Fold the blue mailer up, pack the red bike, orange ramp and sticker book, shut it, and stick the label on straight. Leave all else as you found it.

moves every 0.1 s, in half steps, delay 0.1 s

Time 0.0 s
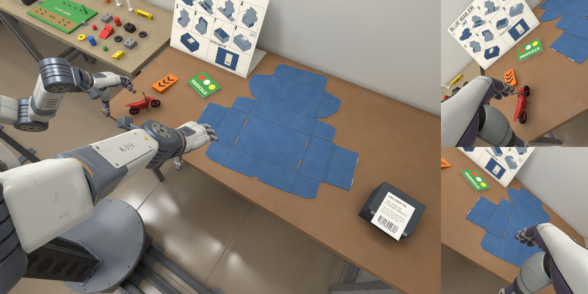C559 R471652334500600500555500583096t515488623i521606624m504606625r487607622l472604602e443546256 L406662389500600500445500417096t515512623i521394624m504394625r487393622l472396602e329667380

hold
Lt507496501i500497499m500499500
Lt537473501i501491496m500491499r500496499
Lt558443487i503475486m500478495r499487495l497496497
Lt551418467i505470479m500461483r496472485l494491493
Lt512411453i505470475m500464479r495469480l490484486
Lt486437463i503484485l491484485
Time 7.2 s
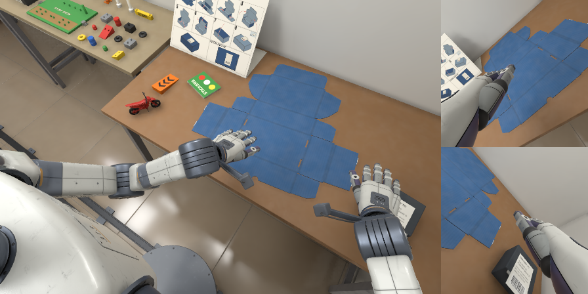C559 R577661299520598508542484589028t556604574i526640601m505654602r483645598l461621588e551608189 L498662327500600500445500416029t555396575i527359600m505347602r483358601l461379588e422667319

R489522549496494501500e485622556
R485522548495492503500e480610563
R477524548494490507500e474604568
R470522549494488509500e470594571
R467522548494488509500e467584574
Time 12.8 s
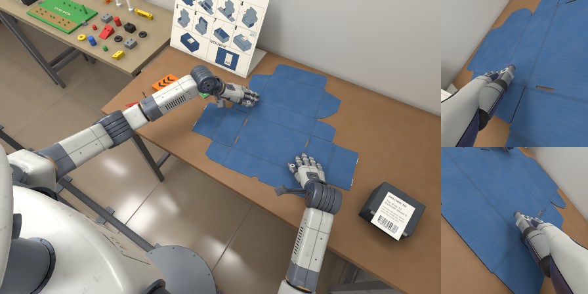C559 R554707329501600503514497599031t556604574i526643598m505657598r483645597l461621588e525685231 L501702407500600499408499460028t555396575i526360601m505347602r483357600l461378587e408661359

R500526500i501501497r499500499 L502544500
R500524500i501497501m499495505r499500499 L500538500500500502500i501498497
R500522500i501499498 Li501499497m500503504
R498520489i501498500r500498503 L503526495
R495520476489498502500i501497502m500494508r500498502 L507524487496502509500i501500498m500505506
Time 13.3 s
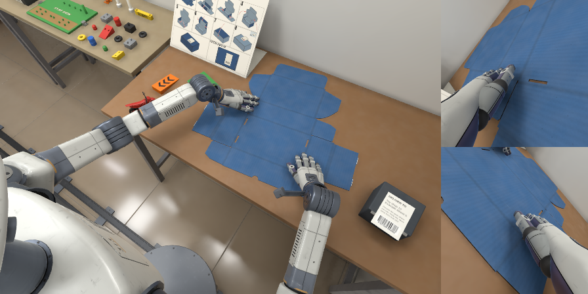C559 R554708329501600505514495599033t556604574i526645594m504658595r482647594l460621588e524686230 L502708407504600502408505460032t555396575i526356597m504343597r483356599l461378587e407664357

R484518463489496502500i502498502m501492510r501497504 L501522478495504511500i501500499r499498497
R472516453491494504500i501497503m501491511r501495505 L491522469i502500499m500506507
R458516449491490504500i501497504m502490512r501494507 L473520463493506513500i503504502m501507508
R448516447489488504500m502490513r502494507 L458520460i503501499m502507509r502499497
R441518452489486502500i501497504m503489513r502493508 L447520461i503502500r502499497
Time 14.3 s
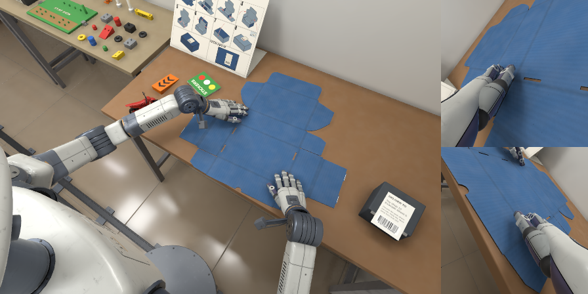C559 R536708311501600506501494600031t556604574i527644595m502656598r482645597l460621588e517687210 L488708394505600503407505463032t555396575i529356593m505342596r483353595l460377586e388672354

R434520466485480503500m506487514 L424518473i499500502m500513515r500498495l500498498
R434520466485480503500i501498503m506484516l500502497 L424518473i499501503m500514515r499498495
R439520470485480503500m506483517 L428518475i499502504m500515516r499497494
R445522473485480503500 L434518477m500516517r499499497l499499498
R455522480485484503500m506483516 L447520482i499502503m500517517r499499499
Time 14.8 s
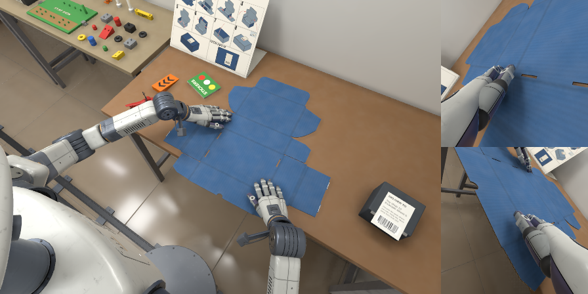C559 R521708304501600507488493599031t556604574i527644597m503656599r483644598l461621588e514686201 L471708388505600503407505464033t555396575i527355594m505342597r483352594l460376585e370673352

R467522484483488502500i500498502m506483516r501497503 L460520487m499518518r499500500l499500500
R480522489m507482517r500497503 L475520492i500502503m499519518r499500500l500501501
R490522491484494500500r500498502 L484520496r500501501
Rm507482517r500499502 Li500503503m500519518r500502503
Rm507481517 Li500503503
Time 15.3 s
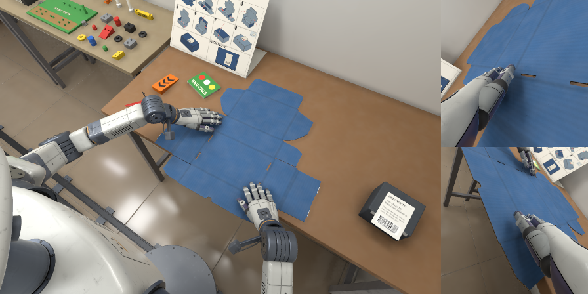C559 R515708302500600507482493598030t556604574i527643597m503655600r483644599l461621588e513686199 L464708385505600503407506464032t555396575i527356596m505344598r482352594l460377585e362673350

R495522495i500499502r500499502 Lm499519518r500502502
R491524494484494500500m508480518r500495505 L490524498m499520519
R487526493484492500500r499499501 L486526497i500502503r500502502
R480526489484490500500i500497503m508480518r499499500 L481526494r500501501
R473526486482488500500m509479518r500500499 L473526492m499521520
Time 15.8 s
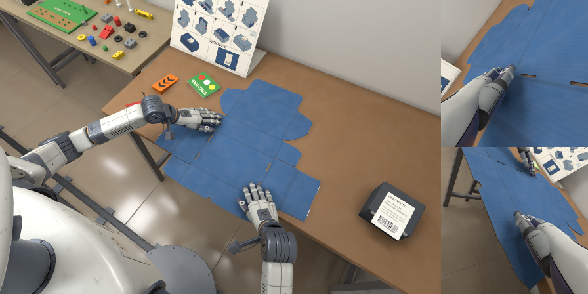C559 R515708302500600508482492598030t556604574i526643597m503655600r483643600l461621588e512686198 L464708385505600503407506464031t555396575i527356596m504344599r482354596l460377585e361673350

R469526483482488500500m509479519r500500499 L471526491m500522520r500501501
R467526482482486500500i501500500r500500498 L471526491i501501502m500523520
R469526483m510479519r500500498 L473526492m500523521
R473526486482488500500m511478519r500500497 L475526492m500524521
R480526489i500499500 L481526494
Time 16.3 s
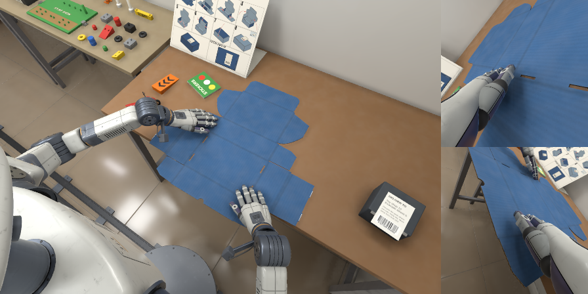C559 R509708300500600508477492597030t556604574i527644597m502655600r482643600l461621588e511685195 L459708384506600504407507464031t555396575i527357597m504345600r482355597l460377585e356672349

R485524493482490500500i500499500m512478519r501500497 Li500502502m500524521
Rm512477519r501499499l499502497 Li500501500m500525521
Ri500498502r501499501
Ri500500501m513476520r500500502 Li501500499
R493520494m513475521r500501501 L490524498
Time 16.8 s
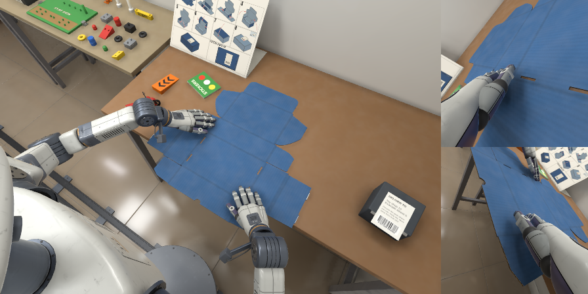C559 R508708299500600508476492597030t556604574i527643596m502655600r483643597l461621588e511685195 L458708383507600504407508464029t555396575i526358599m504346601r482355597l460377585e355672348

R493498494i500499501m514475521e519504527 L490506498i501500498m500525521
R495472495r500499502e528502537 L490484498i501500498
R502442500m510476519r499501500e544498549 L491462494i501499497
R517428506i500501499m506479515e557492556 L489448487493502511500i500497496m498521516
R548440523494494499500m501488507r500501499e559486556 L487448468495508505500m498515509
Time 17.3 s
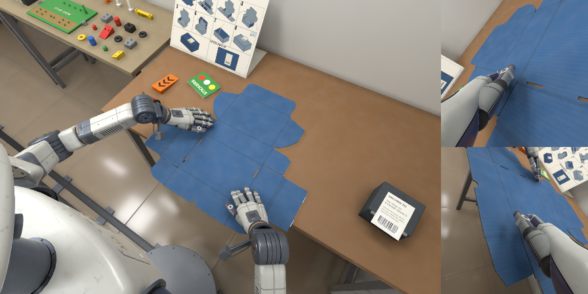C559 R507700299499600503473497596019t556604574i527642597m516633618r482645598l460621588e517685201 L457702382503600502407504464020t555396575i527360601m505363617r482355597l460377585e355669351

R577464540500494502500m493513492e554486553 L484454451498514500500m499499499
R599488551505494503500m490519487e545484547 L481476430499522496500m500483488
R605500555507496504500m491519486e537486545 L476494415499526494500m500480485
R605506555508496502500m494509491e534488547 L474504408500528492500m501485488
R605506555508496502500m497507492e534488551 L470508405500528490500m500492492
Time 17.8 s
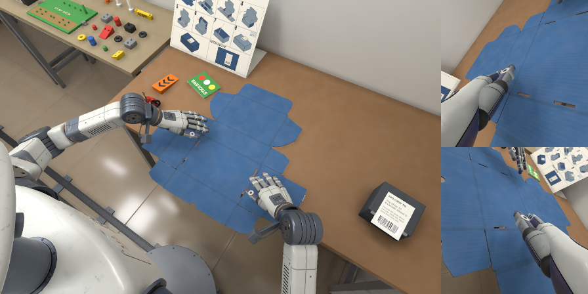C559 R525694308498600505469495595026t556604574i527643596m508646610r483645597l460621588e526682210 L453695369505600500403505476023t555397575i527359601m504357612r482355597l460377585e348666350

R605506555508494502500m498505494e533486555 L472510406500528490500m500494493
R603506554508496502500e530484558 L472510407500528490500
R603508554508496502500e529482564 L472510406500530490500
R605508555508496502500 L472512406498530489500
R603506554508496502500 L475514410498528491500
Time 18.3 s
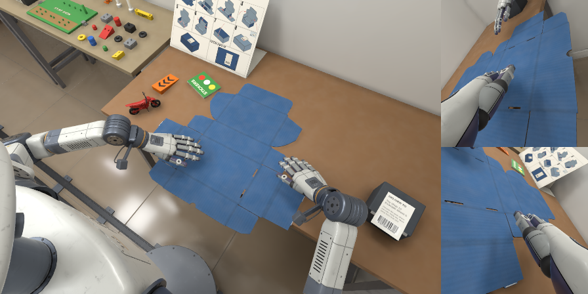C559 R550695321495599510466489593029t556604574i527643596m505653602r483645597l460621588e534678224 L446697347513599499401513500028t555396575i527359601m504347602r482355598l460377585e335663343

R598508555508496502500 L475522419500524492500
R584522554508494500500 L479530430499522494500
R564538551508492500500 L484536445499518494500
R539550546506492501500 L491544465
R520550537506492501500 L495550485
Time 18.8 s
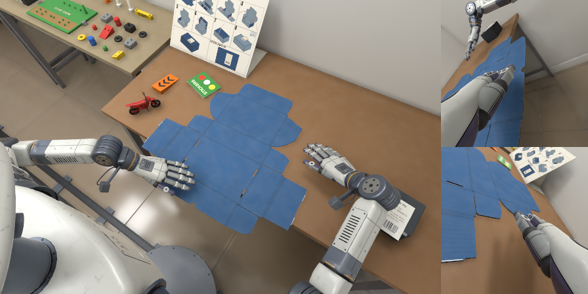C559 R571699334492598517461482590029t556604574i527643596m504653602r483645597l460621588e540671243 L441702328520598496404520520028t555396575i527359601m504347602r482355598l460377585e327660338

R503540523 L500550498
R495524513 L501546504
R495510505 L505542507
L506536512m500501502
L506524510i500497496m500501502
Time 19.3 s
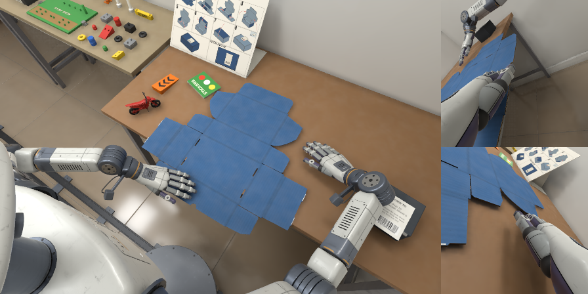C559 R573707340491598519458479588029t556604574i527643596m504653602r483645597l460621588e539670250 L441713326521598495405521521029t555396575i527359600m504346601r482355597l460377585e327663335

R498502502 L503512505m500500501
R485504511503496503500
R470506524505490503500
R457510537509486504500 Lm500500499r498501502
R451512542509484504500 Lm500501500
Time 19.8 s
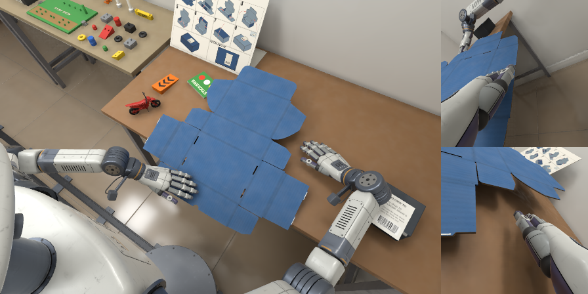C559 R569708343489597521455477586029t556604574i527643596m504653602r483645597l460621588e537671252 L442716327521598496405521521029t555396575i527359600m504346602r484354596l460377585e328664334

R449512546511484507500 Lr498502502
R451508546509482506500 Lr498504504
R452508547509482506500 Lm500499500r497504503
R452504549507480506500 Lr497502502
R450502548507480506500
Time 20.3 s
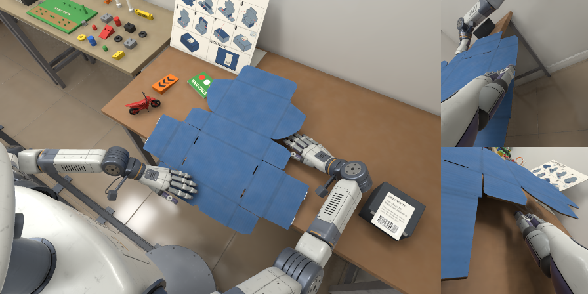C559 R558710353482595526445468578029t556604574i527643596m504653602r483645597l460621588e534671260 L442716327521598496405521522029t555396575i527359600m504347602r483355597l460377585e328664334

R452500549507480506500 L500502502m500500499r498502502
R455500543505482505500 Lm500499498
R461500536503484503500 L500498502
R474500523502490502500 L500476500500496502500m500499498r498503503
L504450499500492502500r498503503
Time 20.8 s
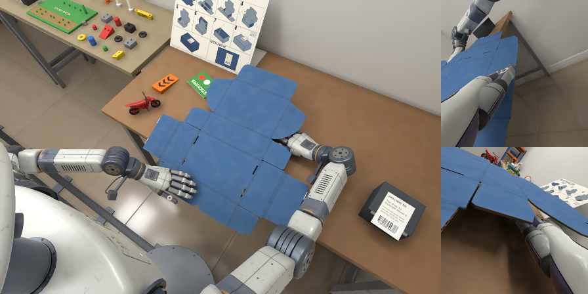C559 R547710364474593527435462567029t556604574i527643596m504653602r483645597l460621588e530665273 L442716327521598496405521522028t555396575i527359600m504348604r482355597l460377585e328664335

L520432501500482500500r498501502
L541430507500472498500r501498499
L563452519500464498500r502498498
L580480528500460498500
L583512531498460498500
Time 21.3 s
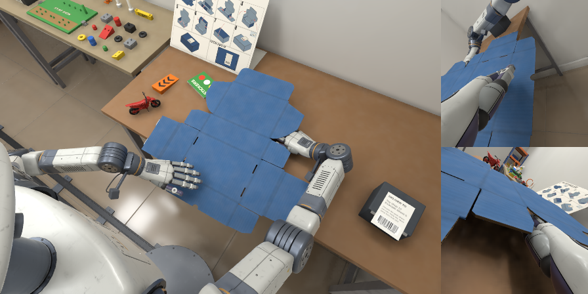C559 R545710365473592527434462565029t556604574i527643597m504653602r483645597l460621588e530664275 L449703329521598499402521505027t555396575i527359600m505349605r481356598l460377585e333670333

Ri499500500 L572532525500464498500
L548550513500476498500
L522560503502488500500
Ri500500501 L504564499502494500500
L498564498
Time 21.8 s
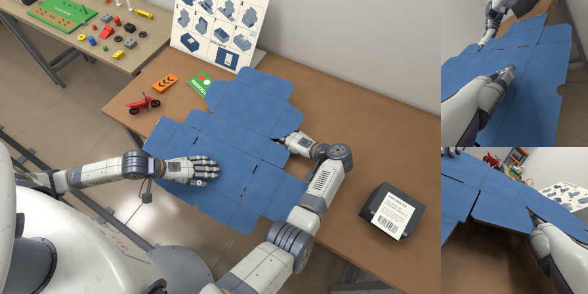C559 R545710365473592527435462565029t556604574i526643597m504653602r483645597l460621588e530664275 L463710334523597504405523481029t555396575i527359600m505347603r482355597l460377585e349686323

L498556498499498506500i500498498m499502502
Li500500499m499505505r500503503
Ri501500499 Lm499505506r500505507
Lm499506506r500506508l501501502
Li501502501m499506506r501507509
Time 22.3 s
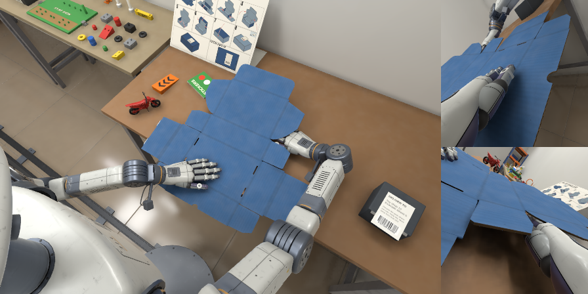C559 R545710365473592527435462565029t556604574i526643598m504653602r483645597l460621587e530664275 L464714334530595508407531480033t555396575i526354594m504342596r482351591l460376584e345687318

Li502502502m500507507r501506508l501502502
Ri501503496 L498532502m500508507r501507509l501501501
Ri501503495 L499532506491502521500i502503502m500507506
R496496507502496500500i501504495 L500530508491506521500i502503502r501508510l501502502
R485486519503490503500i501504494 L502530511493506521500i501502501m499506505r500509510
